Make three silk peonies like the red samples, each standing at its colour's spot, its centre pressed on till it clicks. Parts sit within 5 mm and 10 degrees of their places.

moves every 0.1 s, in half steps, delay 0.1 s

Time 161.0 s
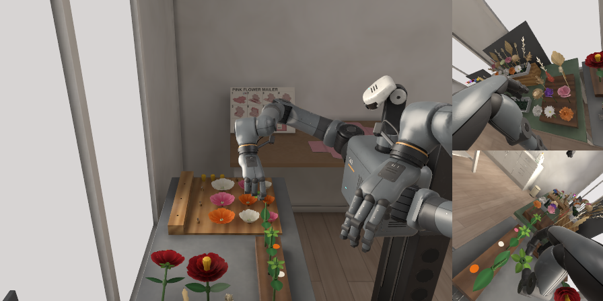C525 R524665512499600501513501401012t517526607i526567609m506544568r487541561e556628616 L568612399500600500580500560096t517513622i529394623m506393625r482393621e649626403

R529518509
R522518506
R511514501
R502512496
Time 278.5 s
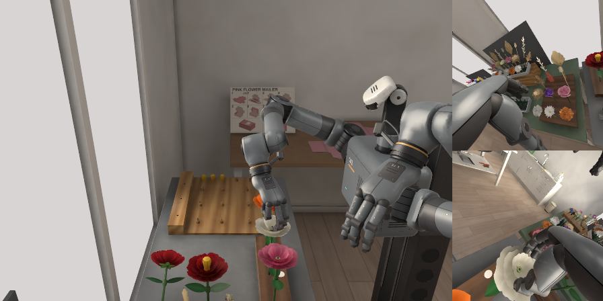C525 R534665480499600501538501407051t517513624i526579625m506581624r487540564e548616586 L568612399500600500580500560096t517513622i529394623m506393625r482393621e649626403

Rt500493500i501506500m500504500
Rt500492500m500504500
Rm500502500
Rt500499500
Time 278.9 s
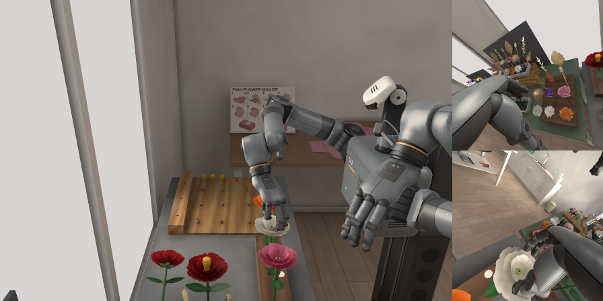C525 R534665480499600501538501407062t517506624i527585625m506585624r487540564e548616586 L568612399500600500580500560096t517513622i529394623m506393625r482393621e649626403

Rr500500502
Rt500502500m500499500r500500501
Ri500499500r500500502
Rt500501500
R502492501
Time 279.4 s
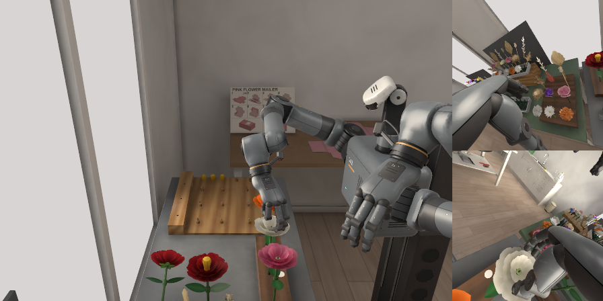C525 R534665480499600501538501407061t517507624i527585625m506585624r487540566e548616586 L568612399500600500580500560096t517513622i529394623m506393625r482393621e649626403

R502480501t500501500
R500472513i500501500m500502501
R497474534
R495482562m500501500e515494552
